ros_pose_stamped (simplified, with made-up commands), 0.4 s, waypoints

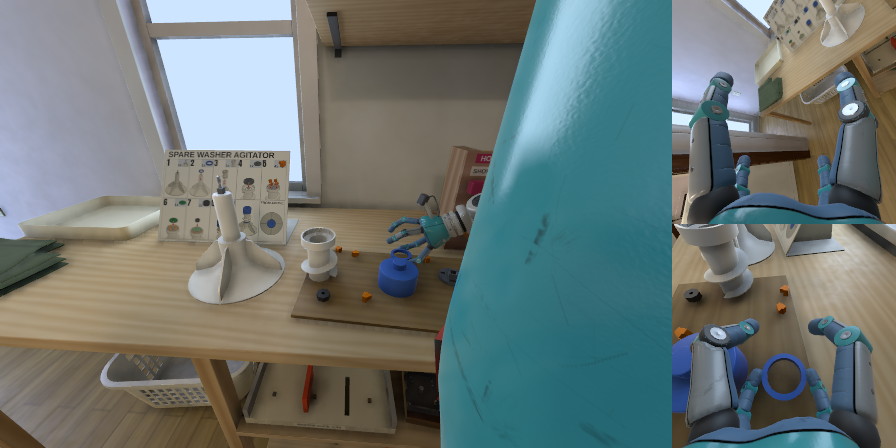R 273 -593 63, 81 26 -53, -14 -79 -60, 76, tips 0 -43 123, 43 0 123, 0 46 124, -46 0 123. L 382 254 458, 70 -53 -48, -66 -74 -15, 126, tips 0 73 123, 73 0 123, 0 -73 123, -73 0 123. Base. Head -57 26. Camera 126 -77 369, 50 -75 -43, -83 -55 0
right_pose: {position: {x: 0.2727, y: -0.5933, z: 0.0632}, orientation: {x: -0.850, y: 0.205, z: -0.416, w: 0.252}}
right_gripper: {position: 0.0759}
right_thumb: {thumb_x: 0.0000, thumb_y: -0.0433, thumb_z: 0.1229}
right_index: {index_x: 0.0426, index_y: 0.0000, index_z: 0.1234}
right_middle: {middle_x: 0.0000, middle_y: 0.0461, middle_z: 0.1236}
right_ring: {ring_x: -0.0461, ring_y: 0.0000, ring_z: 0.1233}
left_pose: {position: {x: 0.3820, y: 0.2541, z: 0.4576}, orientation: {x: 0.789, y: -0.344, z: 0.495, w: 0.119}}
left_gripper: {position: 0.1261}
left_thumb: {thumb_x: 0.0000, thumb_y: 0.0727, thumb_z: 0.1231}
left_index: {index_x: 0.0728, index_y: 0.0000, index_z: 0.1231}
left_middle: {middle_x: 0.0000, middle_y: -0.0728, middle_z: 0.1231}
left_ring: {ring_x: -0.0728, ring_y: 0.0000, ring_z: 0.1231}
base: {forward: 0.0000, left: 0.0000, turn_left: 0.000}
head: {pan: -0.987, tilt: 0.449}

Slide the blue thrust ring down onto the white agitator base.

right_pose: {position: {x: 0.2723, y: -0.5935, z: 0.0661}, orientation: {x: -0.849, y: 0.204, z: -0.416, w: 0.252}}
right_gripper: {position: 0.0727}
right_thumb: {thumb_x: 0.0000, thumb_y: -0.0436, thumb_z: 0.1232}
right_index: {index_x: 0.0439, index_y: 0.0000, index_z: 0.1236}
right_middle: {middle_x: 0.0000, middle_y: 0.0418, middle_z: 0.1225}
right_ring: {ring_x: -0.0431, ring_y: 0.0000, ring_z: 0.1233}
left_pose: {position: {x: 0.3819, y: 0.2541, z: 0.4575}, orientation: {x: 0.789, y: -0.344, z: 0.495, w: 0.119}}
